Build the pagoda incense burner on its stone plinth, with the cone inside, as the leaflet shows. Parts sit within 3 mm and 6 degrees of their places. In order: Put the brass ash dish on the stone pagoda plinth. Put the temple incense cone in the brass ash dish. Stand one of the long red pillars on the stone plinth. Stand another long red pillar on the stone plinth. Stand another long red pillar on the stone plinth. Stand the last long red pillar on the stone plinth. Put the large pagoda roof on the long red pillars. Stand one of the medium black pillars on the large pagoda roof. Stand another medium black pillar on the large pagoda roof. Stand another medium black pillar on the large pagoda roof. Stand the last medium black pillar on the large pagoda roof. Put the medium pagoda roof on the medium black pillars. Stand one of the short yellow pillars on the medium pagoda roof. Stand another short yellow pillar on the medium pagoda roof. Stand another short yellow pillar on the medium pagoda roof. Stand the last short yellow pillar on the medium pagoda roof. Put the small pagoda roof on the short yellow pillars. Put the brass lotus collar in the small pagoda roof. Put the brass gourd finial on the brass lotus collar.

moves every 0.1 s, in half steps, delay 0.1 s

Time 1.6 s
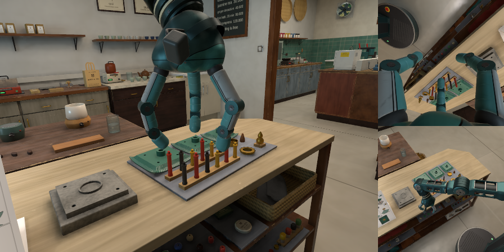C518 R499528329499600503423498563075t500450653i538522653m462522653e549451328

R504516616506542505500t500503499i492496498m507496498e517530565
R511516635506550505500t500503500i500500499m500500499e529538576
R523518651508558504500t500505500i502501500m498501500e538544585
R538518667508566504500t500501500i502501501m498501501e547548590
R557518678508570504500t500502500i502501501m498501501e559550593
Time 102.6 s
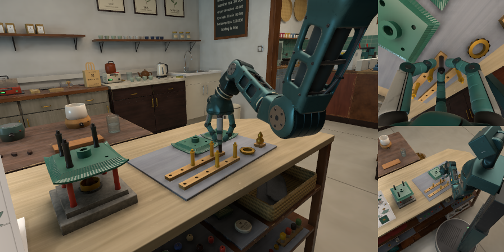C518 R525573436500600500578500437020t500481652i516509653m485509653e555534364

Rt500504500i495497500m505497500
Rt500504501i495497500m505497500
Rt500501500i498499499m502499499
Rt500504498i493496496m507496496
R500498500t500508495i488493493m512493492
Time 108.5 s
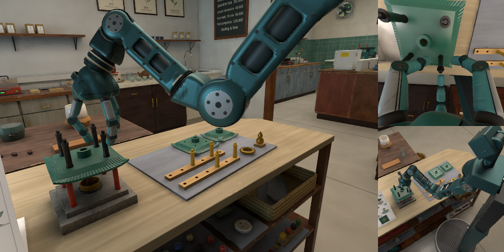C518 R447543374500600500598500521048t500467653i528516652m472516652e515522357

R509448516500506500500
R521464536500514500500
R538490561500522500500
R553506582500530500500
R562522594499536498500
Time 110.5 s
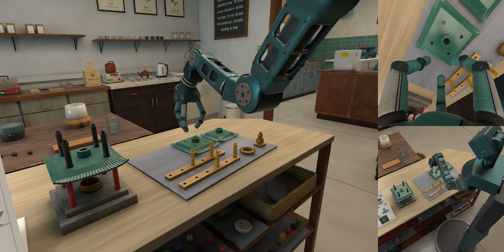C518 R498564451500600499570499428048t500467653i528516652m472516652e539523381

R516532528502510499500
R507520512
R499510503
hold
R499502498
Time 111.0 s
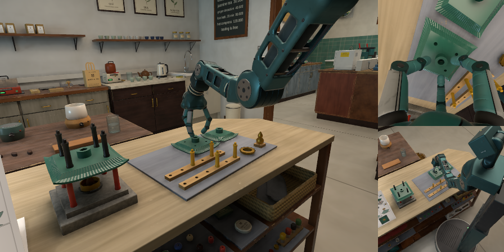C518 R503572458500600500564499423048t500467653i528516652m472516652e541521384

hold
hold
R500514500t500505500i496498500m504498500
R500528500
R500536500t500505500i496498500m504498500
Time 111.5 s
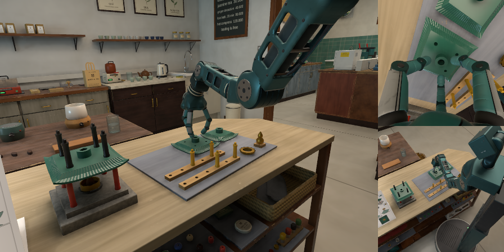C518 R503573458500600500564500423046t500468653i527516652m473516652e541521384

R500530500t500505500i496498500m504498500
R500518500t500505500i496498500m504498500
Rt500505500i496498500m504498500
Rt500505500i496498500m504498500
Rt500505500i496498500m504498500
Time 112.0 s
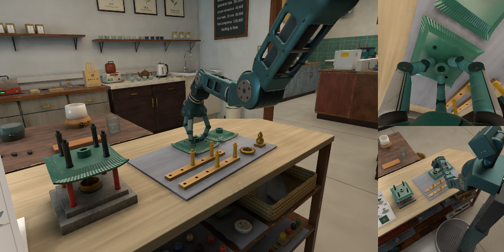C518 R503579458500600500564500423032t500477653i521512652m479512652e541522384

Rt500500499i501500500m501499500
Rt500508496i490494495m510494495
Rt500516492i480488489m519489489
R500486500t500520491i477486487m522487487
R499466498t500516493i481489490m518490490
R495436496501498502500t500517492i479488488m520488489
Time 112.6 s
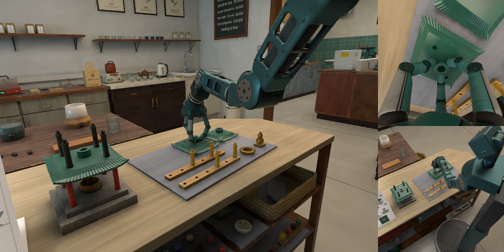C518 R503579457501600500564499423026t500480652i519511652m482511652e541522384

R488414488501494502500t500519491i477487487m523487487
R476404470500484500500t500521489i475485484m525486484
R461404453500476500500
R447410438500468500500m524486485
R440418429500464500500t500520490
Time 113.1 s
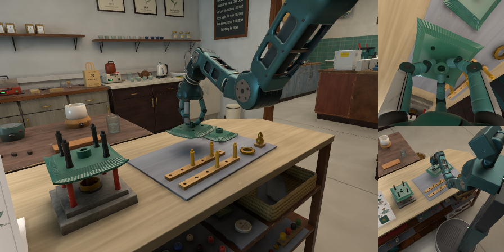C518 R498559452500600500571500430025t500480652i519511652m482510651e539522383

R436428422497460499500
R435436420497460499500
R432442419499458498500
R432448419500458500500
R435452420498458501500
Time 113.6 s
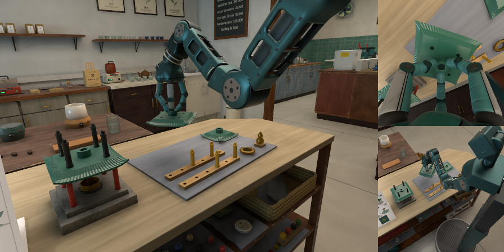C518 R482542433500600501590500457025t500481652i519511652m482510651e531520381

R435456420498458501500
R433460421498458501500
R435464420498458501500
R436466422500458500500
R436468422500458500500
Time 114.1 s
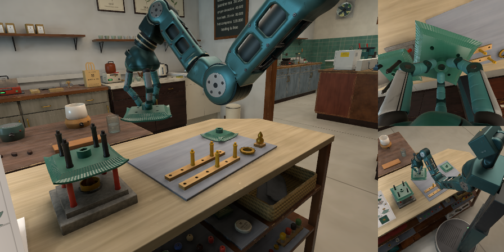C518 R464532413500600500600500493025t500481652i519511652m482510651e520516377

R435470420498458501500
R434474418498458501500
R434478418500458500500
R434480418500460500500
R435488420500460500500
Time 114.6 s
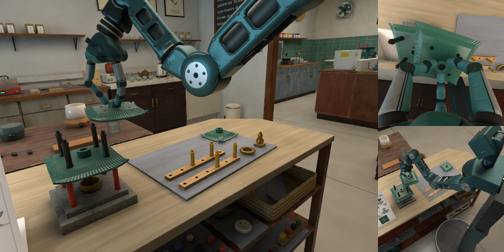C518 R447525393500600501595500531025t500481652i519511652m482510651e507509372

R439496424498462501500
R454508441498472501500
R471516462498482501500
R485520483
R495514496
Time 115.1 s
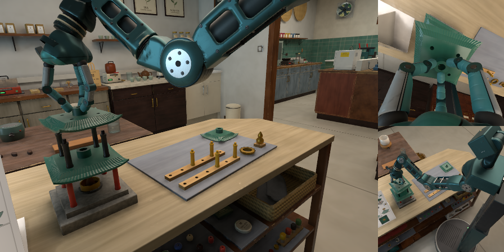C518 R433526377501600500583499556025t500481652i519511652m482510651e499504365

hold
R503500501
hold
hold
hold
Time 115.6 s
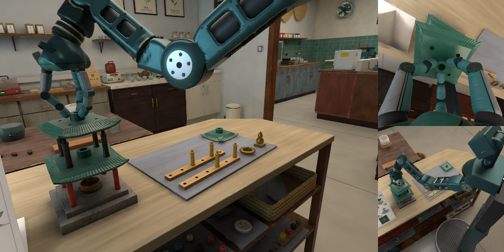C518 R432529376500600500582500557025t500481652i519511652m482510651e499505364

hold
R502496499
R502494499
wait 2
Ri474486484m525487485
hold
R501490502
R503478501
R502470499500504500500m525487485
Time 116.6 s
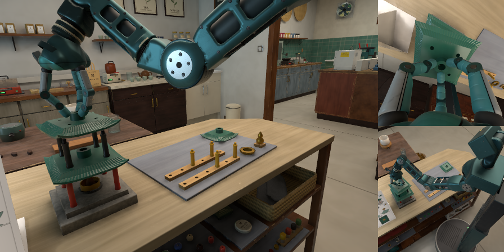C518 R432528376500600500582500557025t500481652i519511652m482510651e499504365

R499470498500510500500m525487485
R499480498500518500500m525487485
R499492498500522500500m525487485
R501504497500520500500m525487485
R500512500501516502500m525487485
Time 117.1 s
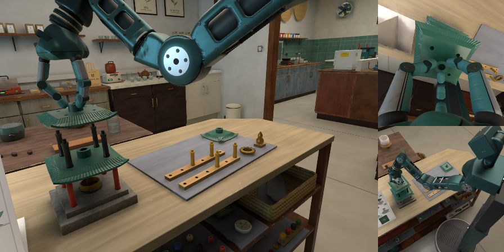C518 R432523376500600500588500547025t500481652i519511652m482510651e498503364

R502516499m525487485
R502514499500504500500m525487485
R502506499m525487485
Rm525487485
Rm525487485
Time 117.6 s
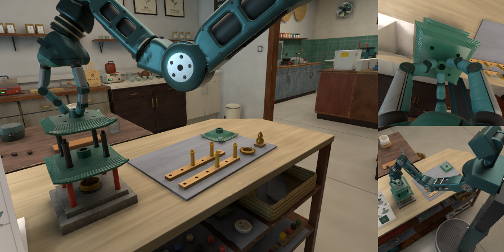C518 R432527376500600500592500540025t500481652i519511652m482510651e499506363

Rm525487485
Rm525487485
R500500500m525487485
R501504502t500519491m525487485
R501506502m525487485
R501506502m525487484
R502508499t500519490m525487484
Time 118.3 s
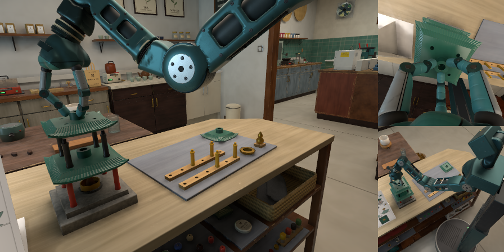C518 R432528376500600500592500540025t500481652i519511652m482510651e500506363

R502512499m525487484
R502514499m525487484
R500514500m525488484
R500510500m525488484
Rm525488485
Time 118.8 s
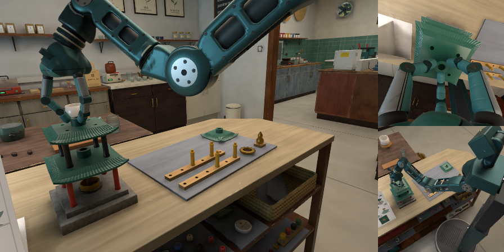C518 R432532376500600500592500540025t500481652i519511652m482510651e501508362

Rm525488485
Rm525488485
Rm525488485
R500500500t500510496i486492493m514493494
Rt500499500i499500500m501500500
Ri501500500m499500500
R502500499t500499500i501501500m499501500
R500500500t500499499i501501499m499501499
Rt500498499i502501499m498501499
Rt500492500i506503500m494504500
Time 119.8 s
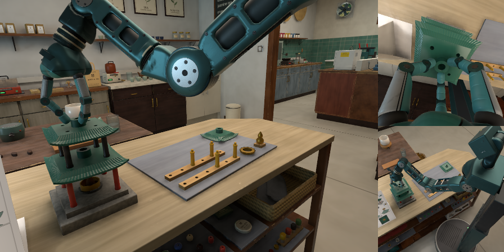C518 R432532376500600500592500540030t500478652i521512652m480512652e501508362

hold
Ri503502501m496502501
R500490500t500502500i498499500m502499500
R503476501500502500500t500510497i489494496m511494496
R513464506500504500500t500503500i497498500m503499500
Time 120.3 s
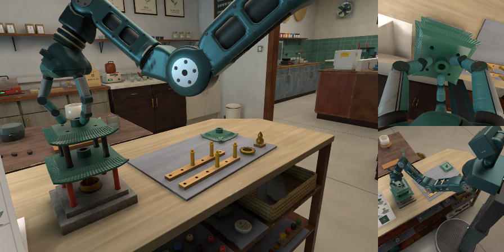C518 R432532376500600500592500540042t500471652i526515652m475515652e501508362

R529460518500508500500t500506498i492495497m508496497
R552472530500514500500t500497502i503502502m496502502
R575494544500520500500m497502502
R589518552500524500500
R592532555499526498500
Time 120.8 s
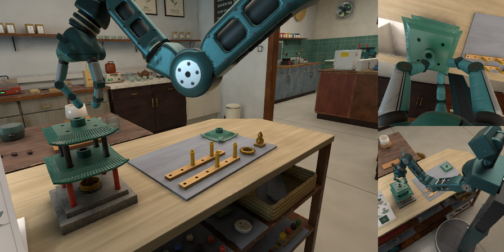C518 R442525381499600500595501531032t500475652i520512651m479512651e505510365

R593542552501528497500t500499500
R590546551501528497500
R588552551499528498500
R586554552499528498500
R585558550502530499500
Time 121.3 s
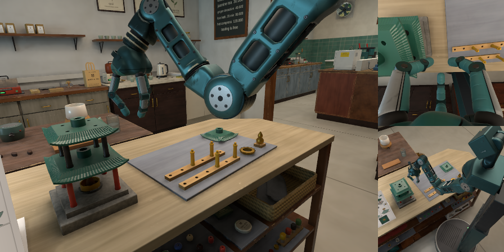C518 R466535395500600500600500508035t500474652i522513652m478513653e522523367

R584560548502530499500
R580564546500530500500
R580568546500530500500
R574570543502528499500
R567572539501526497500
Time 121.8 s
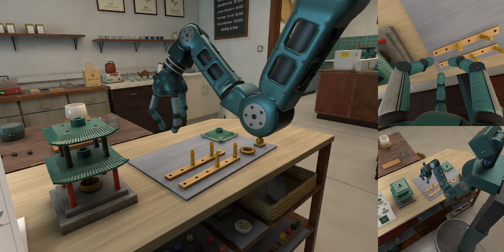C518 R487551407499600499598501481035t500474652i522513652m478513653e540531363

R552566530501520497500
R534556519502514499500
R517538509
R506524503
R500512500
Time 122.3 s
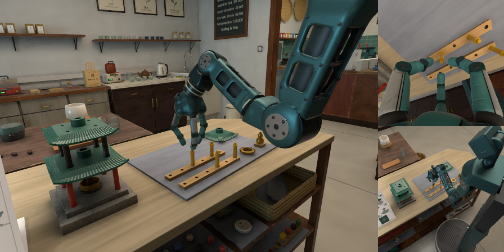C518 R499566413500600500594500466035t500474652i522513652m478513653e549535357

hold
hold
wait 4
R498500501
hold
hold
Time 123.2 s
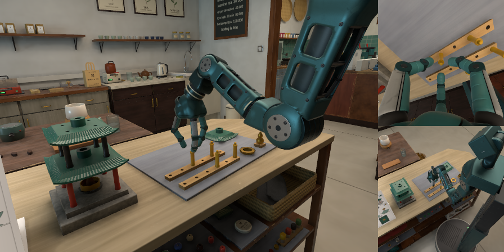C518 R499568413500600500594500466035t500474652i522513652m478513653e550535356

hold
R500514500t500505500i496498500m504497500
R500528500
R500536500t500505500m505497500
R500532500t500505500i496498500m505497500
R500524500t500505500i496498500m505497500
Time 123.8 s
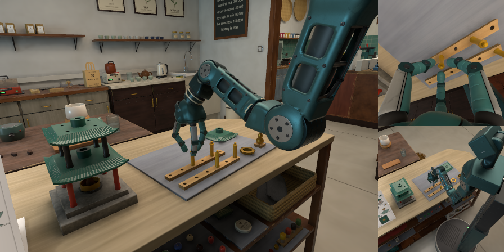C518 R499572413500600500594500466027t500478652i519511652m481511653e550535355

R500516500t500505500i496498500m505497500
Rt500505500i496498500m505497500
Rt500505500i496498500m505497500
R500500500t500505500i496498500m505497500
Rt500501500i499500500m502499499
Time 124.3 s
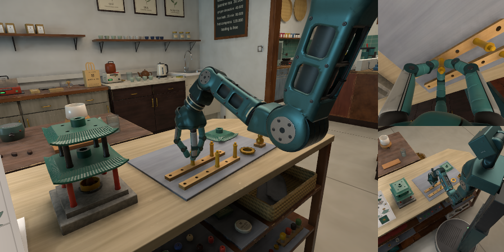C518 R499576413500600500594500466013t500486653i514508652m488507653e551536354

Rt500504498i494497497m506496496
Rt500508495i489494493m511493492
R500498500t500511494i486492492m514492491
R500486500
R497468499
